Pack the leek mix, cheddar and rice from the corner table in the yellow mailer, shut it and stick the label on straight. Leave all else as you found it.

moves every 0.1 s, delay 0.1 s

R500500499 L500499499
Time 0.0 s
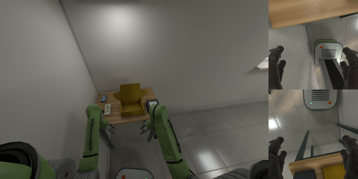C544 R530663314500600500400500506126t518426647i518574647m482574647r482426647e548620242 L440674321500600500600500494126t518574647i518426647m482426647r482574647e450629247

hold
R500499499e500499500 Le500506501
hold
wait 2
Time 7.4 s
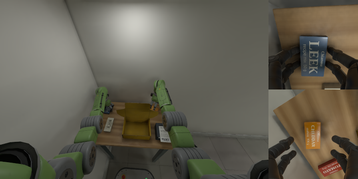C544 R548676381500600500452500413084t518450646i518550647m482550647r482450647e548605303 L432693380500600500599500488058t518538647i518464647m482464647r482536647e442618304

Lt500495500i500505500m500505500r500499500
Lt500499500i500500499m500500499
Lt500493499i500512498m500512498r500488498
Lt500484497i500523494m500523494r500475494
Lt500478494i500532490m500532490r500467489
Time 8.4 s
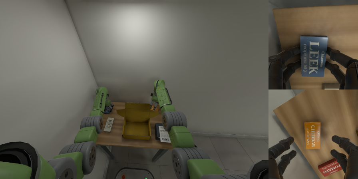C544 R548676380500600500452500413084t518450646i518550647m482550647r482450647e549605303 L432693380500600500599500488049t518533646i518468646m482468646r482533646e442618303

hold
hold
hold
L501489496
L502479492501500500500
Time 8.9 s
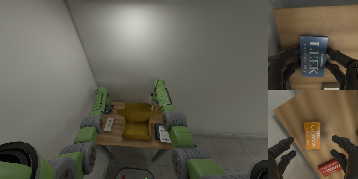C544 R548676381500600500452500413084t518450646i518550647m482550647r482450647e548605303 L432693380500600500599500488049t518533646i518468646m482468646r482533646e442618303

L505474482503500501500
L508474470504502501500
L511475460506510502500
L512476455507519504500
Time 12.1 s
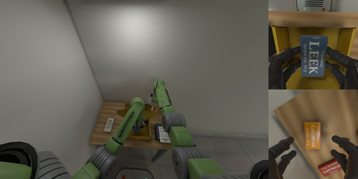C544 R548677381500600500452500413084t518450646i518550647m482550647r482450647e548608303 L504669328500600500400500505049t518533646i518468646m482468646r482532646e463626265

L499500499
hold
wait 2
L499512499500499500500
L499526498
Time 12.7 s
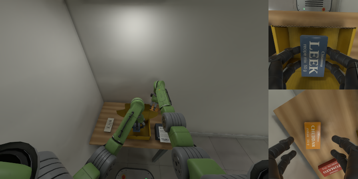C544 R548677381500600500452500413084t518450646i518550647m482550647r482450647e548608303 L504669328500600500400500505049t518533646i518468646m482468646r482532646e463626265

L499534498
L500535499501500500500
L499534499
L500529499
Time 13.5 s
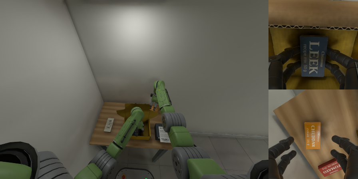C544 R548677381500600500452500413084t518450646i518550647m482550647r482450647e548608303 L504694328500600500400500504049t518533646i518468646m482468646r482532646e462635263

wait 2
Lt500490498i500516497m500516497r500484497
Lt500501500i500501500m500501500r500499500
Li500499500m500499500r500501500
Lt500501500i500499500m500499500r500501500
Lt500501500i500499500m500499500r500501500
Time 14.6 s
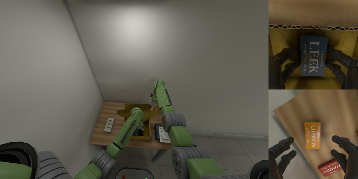C544 R548677381500600500452500413084t518450646i518550647m482550647r482450647e548608303 L503694328500600500400500505064t518540647i518461647m482461647r482539647e462636263

Lt500501500m500498500
hold
hold
R500511499t500507500i500496499m500496499r500504499 L500486498t500505500i500494500m500494500r500506500
R500524499 L499471498t500510500i500489500m500490500r500511500
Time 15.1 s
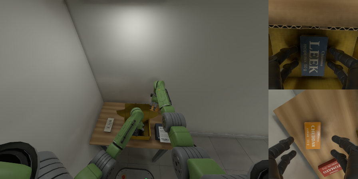C544 R548678381500600501452500413083t518450646i518549647m482549647r482450647e548608303 L503694328500600500400500504069t518543647i518458647m482457647r482542647e462636263

R500529499i500496500m500496500r500504500 L494463497
R500528499i500494500m500494500r500506500 L488460495
R500525499 L476460491500501500500
R499520499t500504500i500495500m500495500r500505500 L464463488
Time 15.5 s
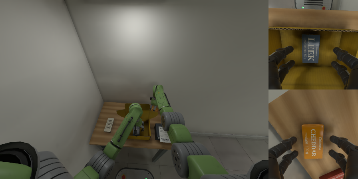C544 R548689381500600500452500412072t518457646i518545646m482545646r482455647e548610305 L501680327500600501400500504088t518552647i518448647m482448647r482552647e461631262

R499511498t500505500i500495500m500495500r500505500 L453471491499501501500
Rt500505500i500495500m500495500r500505500 L446479497499501501500
Rt500505500i500495500m500495500r500505500 L442488505499502501500
Rt500505500i500495500m500495500r500505500 L440497513
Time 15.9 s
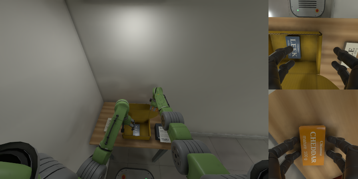C544 R548695381500600500452500413060t518462646i518538646m482538646r482462646e549611307 L479666324501600501400501507089t518553647i518447647m482448647r482553647e454627255

Rt500505500i500495500m500495500r500505500 L441507520500502501500
Rt500505500i500495500m500495500r500505500 L443514524
Rt500505500i500495500m500495500r500505500 L448518525500501501500
Rt500501500i500499500m500499500r500501500 L455520523
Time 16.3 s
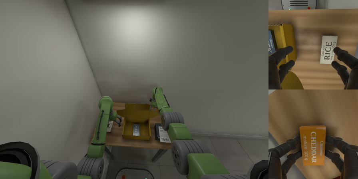C544 R548695381500600500452500413050t518467647i518533647m482533647r482467647e548611306 L454670333501600500400501509089t518553647i518447647m482448647r482553647e451629258

Rt500508498i500487497m500488497r500512497 L469518516501501501500
Rt500516495i500476493m500476493r500523493 L482514509
R500499498t500521494i500469490m500469490r500531490 L492508503
hold
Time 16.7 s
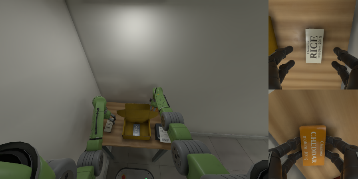C544 R548695381500600500452500413046t518469646i518531646m482531646r482469646e549611306 L443678340501600499401501510089t518553647i518447647m482448647r482553647e449632265

Rt500520494
hold
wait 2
R500498499
hold
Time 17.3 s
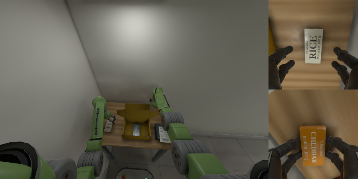C544 R548695381500600500452500413046t518469646i518531646m482531646r482469646e548611306 L442678340500600500401500510089t518553647i518447647m482448647r482553647e449633264

hold
R500498498
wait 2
R502487497
R505476494
R515471486
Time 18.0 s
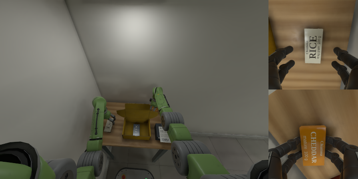C544 R548693381500600500452500412046t518469646i518531646m482531646r482469646e549611305 L442678340500600500401500510089t518553647i518447647m482448647r482553647e449633264

R525471476499500500500
R532470466
R535471458499501500500
R528475451499504500500
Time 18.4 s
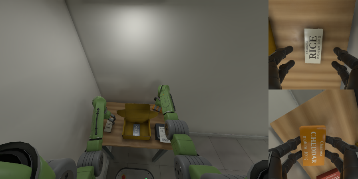C544 R558680372500600501452501413046t518469646i518531646m482531646r482469646e553615294 L443678340501600500401501510089t518553647i518447647m482448647r482553647e449633264

R517479448499508499500
R502484446498513499500
R488488446498518500500
R476492448498521500500
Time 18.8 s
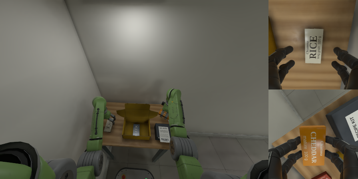C544 R565671350500600501441501419046t518469646i518531646m482531646r482469646e554620274 L442678340500600500401500510089t518553647i518447647m482448647r482553647e448633265

R467494452498523500500
R459496460498525500500
R452498468498526500500
R447499478499526501500
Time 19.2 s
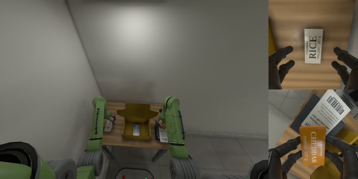C544 R552668331501600501418501443046t518469646i518531646m482531646r482469646e549624255 L443678340500600500401500510089t518553647i518447647m482448647r482553647e449633266

R443498487499526501500e492503497
R441498496499525501500
R441499502499523501500
R443499506500520501500
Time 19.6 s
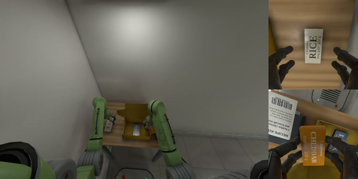C544 R528668325501600500402501479046t518469646i518531646m482531646r482469646e545626253 L442678340500600500401500510089t518553647i518447647m482448647r482553647e449633266

R448499508500516501500
R462501506500511501500
R477503503500506501500
R490502500500503501500
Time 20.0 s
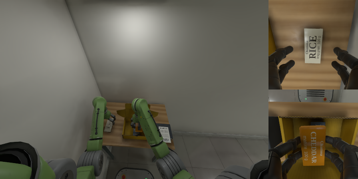C544 R507668328502600499400502503046t518469646i518531646m482531646r482469646e538627261 L443678340500600500401500510089t518553647i518447647m482448647r482553647e449633265

R498500499
hold
R501499499501500501500
hold
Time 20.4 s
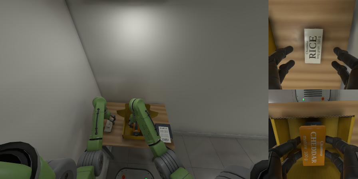C544 R504669328501600499400501505046t518469646i518531646m482531646r482469646e537628263 L443678340500600500401500510089t518553647i518447647m482448647r482553647e449633265

hold
hold
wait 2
R501500499
hold
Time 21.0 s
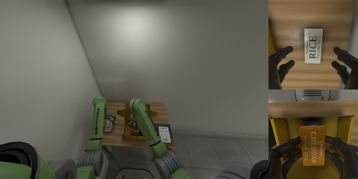C544 R504669328500600500400500505046t518469646i518531646m482531646r482469646e537628262 L443678340500600500401500510089t518553647i518447647m482448647r482553647e449633265

hold
hold
R501510498
R501521498
R501528498
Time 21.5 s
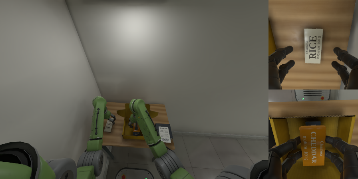C544 R504671328501600500400501505046t518469646i518531646m482531646r482469646e537630262 L443678340500600500401500510089t518553647i518447647m482448647r482553647e449633265

R501530498
R500527499
R500522499
R501517498
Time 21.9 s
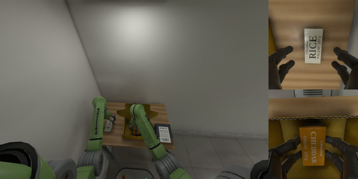C544 R504684328501600499400501505046t518469646i518531646m482531646r482469646e538635260 L443678340500600500401500510089t518553647i518447647m482448647r482553647e449633265

R501512498
R500506499
hold
hold
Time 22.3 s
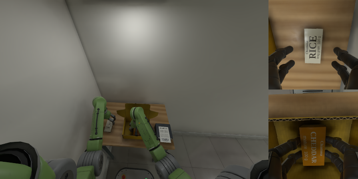C544 R504690328501600500400501505046t518469646i518531646m482531646r482469646e539637260 L443678340500600500401500510089t518553647i518447647m482448647r482553647e449633265

R501499499
Rt500515496i500477494m500477494r500522494
Rt500505499i500492499m500492499r500508499
Rt500499500i500501500m500501500r500499500
Rt500499500i500501500m500501500r500499500
Rt500498500i500501500m500501500r500499500
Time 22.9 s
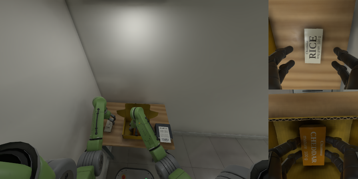C544 R504690328500600500400500505049t518467646i518533646m482533646r482467646e539637259 L443678340500600500401500510089t518553647i518447647m482448647r482553647e449633265

Rt500498500i500502500m500502500r500498500
Rt500495500i500505500m500505500r500495500
Rt500493500i500507500m500507500r500493500
hold
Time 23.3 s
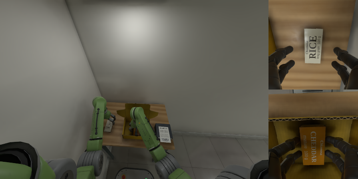C544 R504690328500600500400500505057t518463646i518536646m482536646r482464646e539637260 L443678340500600500401500510089t518553647i518447647m482448647r482553647e449633265

hold
hold
Ri500501500m500501500
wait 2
R501487499500496500500 L501511500t500491500i500504500m500504500r500496500
R503474498500491500500 L501524500500500501500
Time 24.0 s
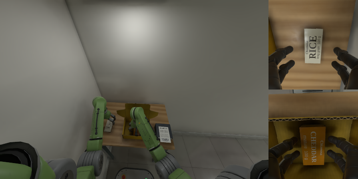C544 R504690328500600500400500505065t518459646i518540646m482540646r482460646e539637260 L443678340500600500401500510089t518553647i518447647m482448647r482553647e449633265

R509466494500484500500 L500529500t500494500i500504500m500504500r500496500
R517463490500477500500 L501527500t500499500i500504500m500504500r500495500
R524465484500470500500 L501524499t500502500i500504500m500505500
R529470479499465500500 L501520499t500501500i500504500r500495500
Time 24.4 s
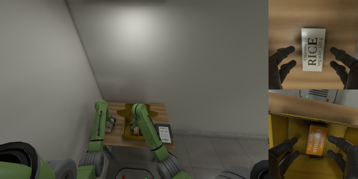C544 R507678326500600500401500487066t518459646i518541646m482541646r482460646e540633257 L443688341500600499401500510078t518545647i518451647m482452647r482549647e449637264

R532477475499463500500 L501511498t500499500i500505500m500505500r500495500
R534482473500462499500 Lt500498500i500505500m500505500r500495500
R534485472500462499500 Lt500496500i500505500m500505500r500495500
R534486472499462499500 Lt500495500i500505500m500505500r500495500
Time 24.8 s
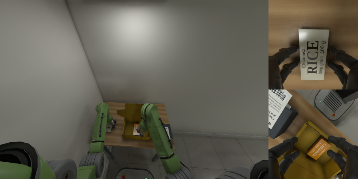C544 R521666316499600501425500434066t518459646i518541646m482541646r482460646e547626246 L443695341500600500401500510072t518545647i518457647m482458647r482543647e449638264

R536486473499464499500 Lt500495500i500505500m500505500r500495500
R539486474500465499500e505488470 Lt500495500i500505500m500505500r500495500
R541484477500469499500e500494475 Lt500495500i500505500m500505500r500495500
R542483479499475499500e496492481 Lt500495500i500505500m500505500r500495500
